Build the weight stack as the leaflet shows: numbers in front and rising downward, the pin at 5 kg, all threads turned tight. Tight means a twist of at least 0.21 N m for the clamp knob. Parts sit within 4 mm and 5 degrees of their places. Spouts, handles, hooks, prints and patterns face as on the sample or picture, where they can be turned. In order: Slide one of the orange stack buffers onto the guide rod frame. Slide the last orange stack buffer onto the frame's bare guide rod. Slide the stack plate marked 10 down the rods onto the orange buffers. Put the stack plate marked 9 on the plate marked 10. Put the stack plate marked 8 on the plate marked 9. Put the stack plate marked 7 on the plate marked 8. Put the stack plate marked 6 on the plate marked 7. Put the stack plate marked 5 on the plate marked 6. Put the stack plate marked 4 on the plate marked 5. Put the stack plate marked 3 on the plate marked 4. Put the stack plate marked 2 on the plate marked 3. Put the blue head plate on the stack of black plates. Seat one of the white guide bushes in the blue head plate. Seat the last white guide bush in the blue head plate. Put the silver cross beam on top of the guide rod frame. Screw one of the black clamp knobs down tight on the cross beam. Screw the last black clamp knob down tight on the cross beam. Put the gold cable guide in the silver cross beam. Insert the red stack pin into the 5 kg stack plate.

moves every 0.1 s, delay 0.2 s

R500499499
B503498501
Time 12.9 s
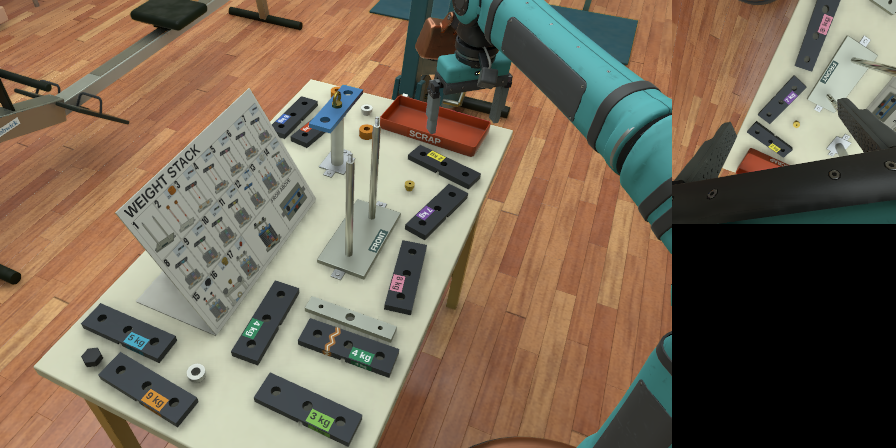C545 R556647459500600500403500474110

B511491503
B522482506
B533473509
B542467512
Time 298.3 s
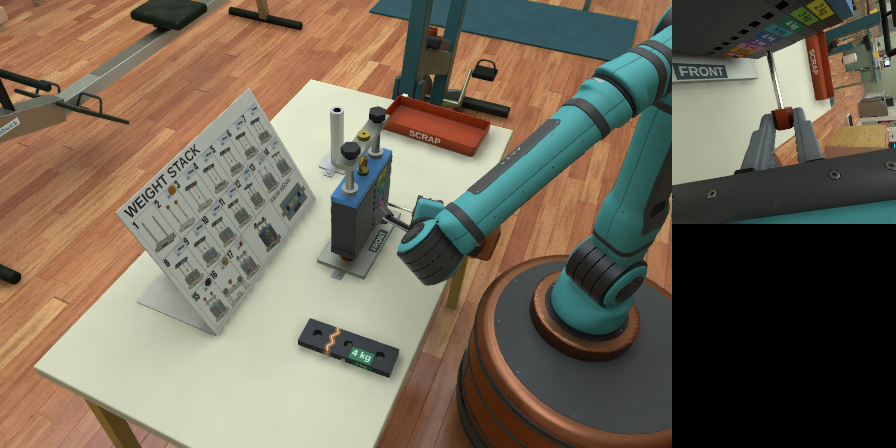C545 R539697454506547588522413545021

hold
R500498500
R498498501
R496498503500500501500
R494499503
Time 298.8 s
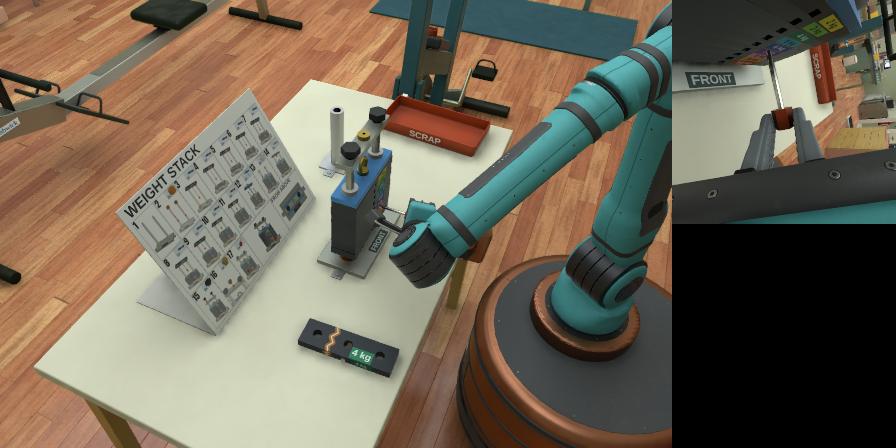C545 R537698454506547588521413545021

R494499503
R494499503
R495498503
R496499502
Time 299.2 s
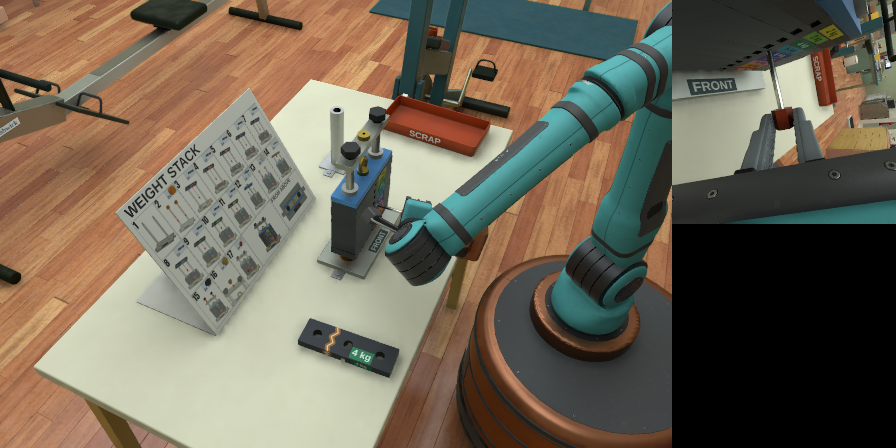C545 R535698455505547588522413545021

R499499501
hold
hold
hold
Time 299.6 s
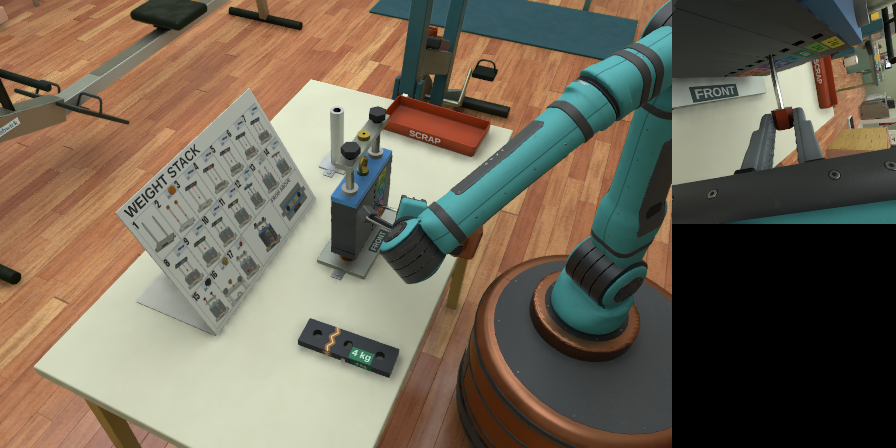C545 R533698456505547588522413545021

hold
R495498502
R489498505
R484499508
R483499509
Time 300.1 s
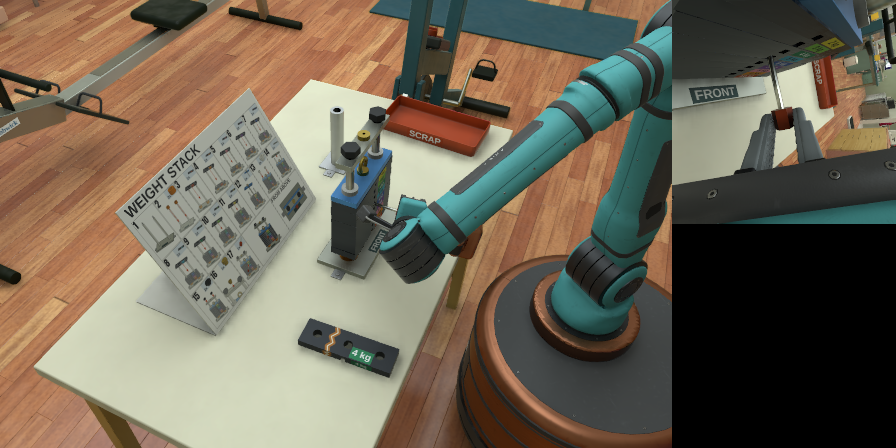C545 R533697456505547588522413545021

R483498508
R484498508
R485499507
R487499507
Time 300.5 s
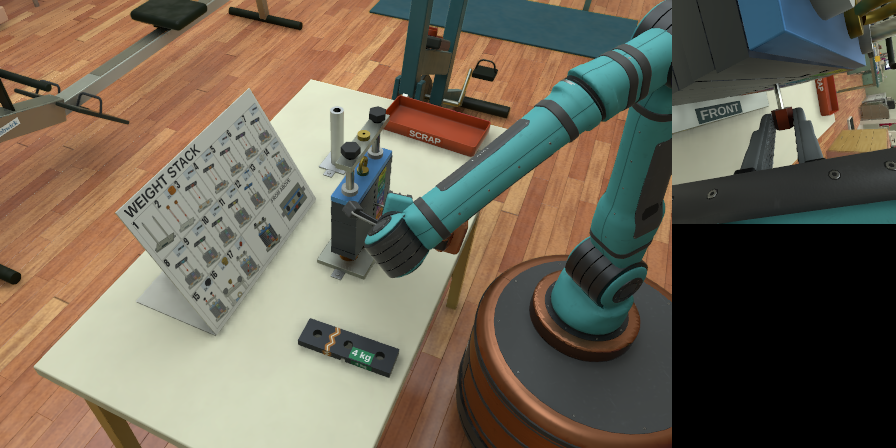C545 R527697459505547588522414545021

R490498505
R493498504
hold
R498499501
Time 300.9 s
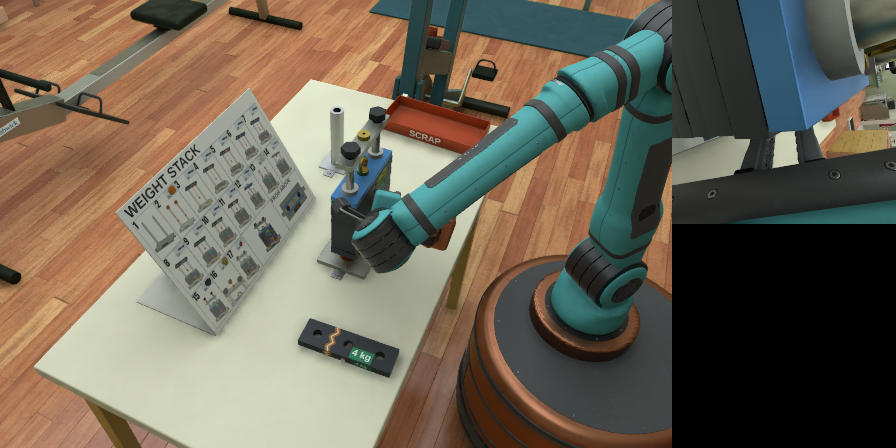C545 R522697462505547588522414545021

hold
hold
R499499500500499501519
hold
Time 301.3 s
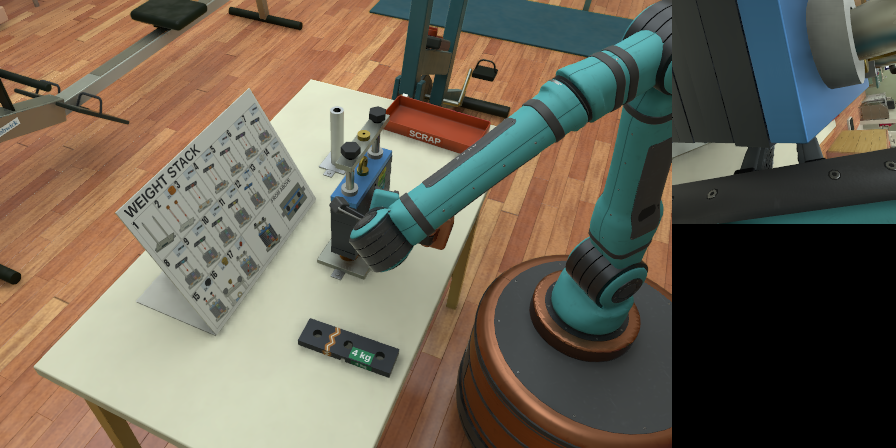C545 R522697462506547588522413545021

hold
hold
R506499497
R514498491
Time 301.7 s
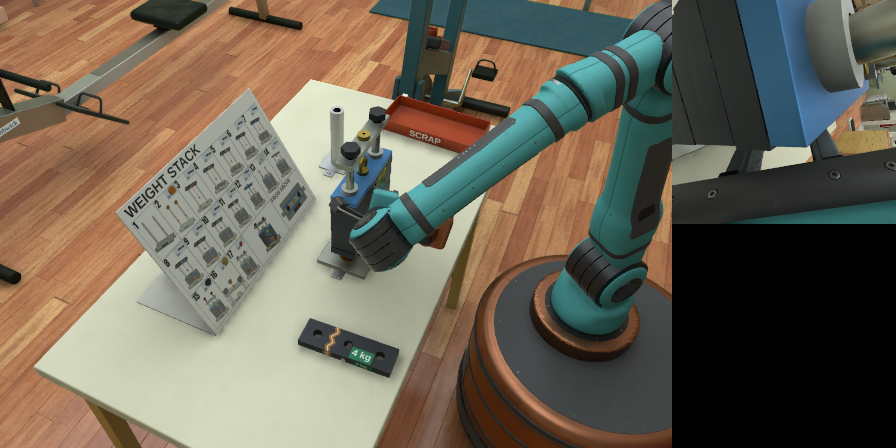C545 R521697462505547588522414545040

R524495481
R530490470
R530485460
R525482455
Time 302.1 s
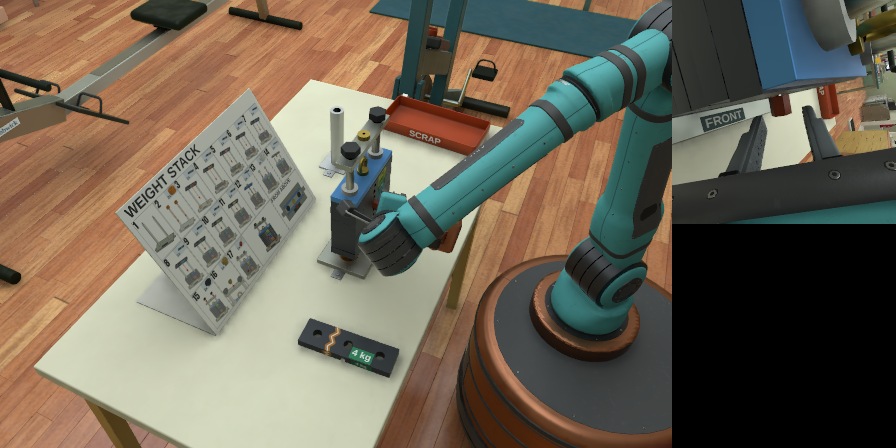C545 R527696457505547588522414545040

R518481456
R512482462
R508486473
R504492485
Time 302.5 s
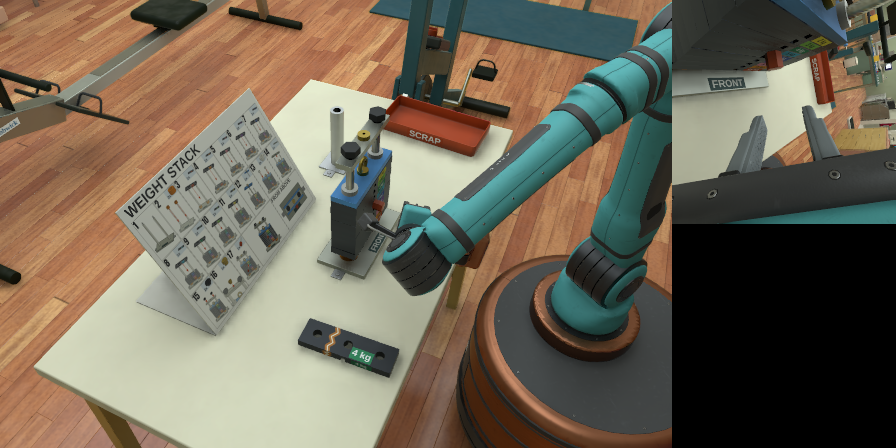C545 R534691444504547588522414545040

R502496494
hold
hold
hold
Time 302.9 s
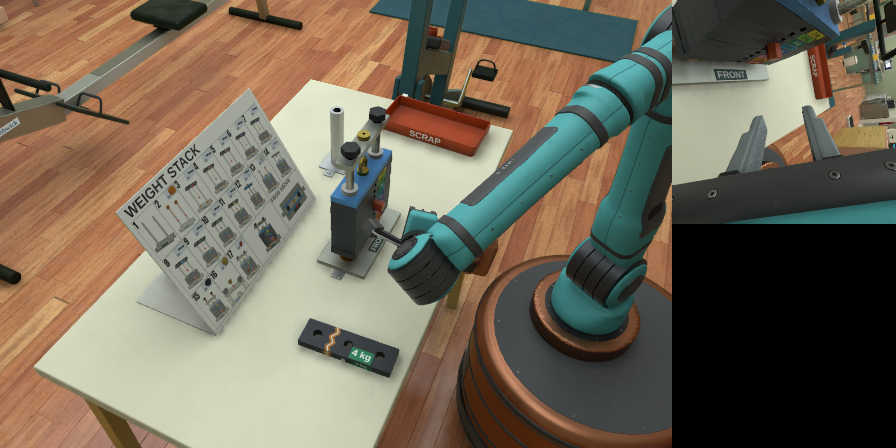C545 R535689439505547588522414545040

hold
hold
hold
hold
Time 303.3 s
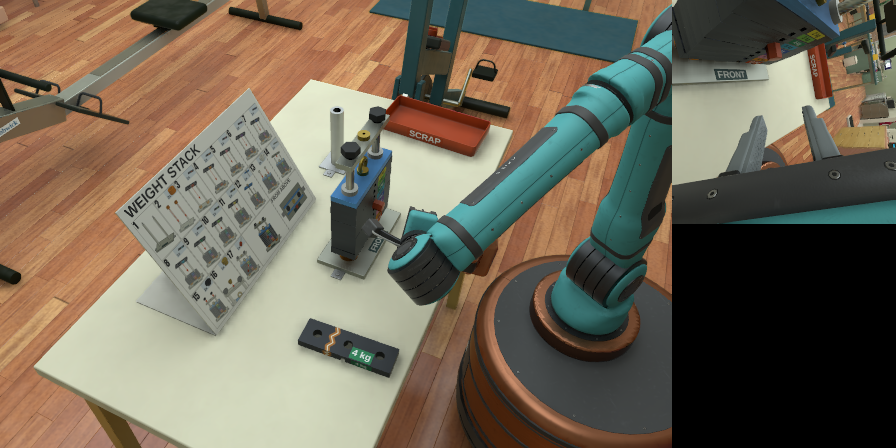C545 R535689439505547588522414545040

hold
hold
hold
hold
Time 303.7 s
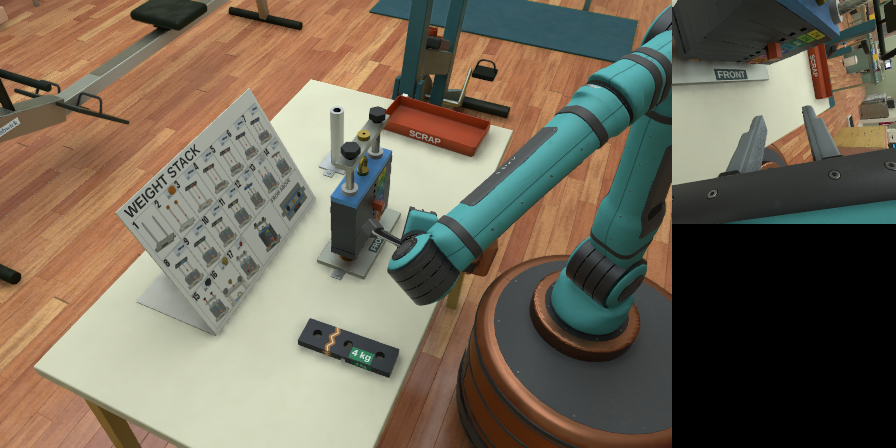C545 R535689439505547588522414545040

done
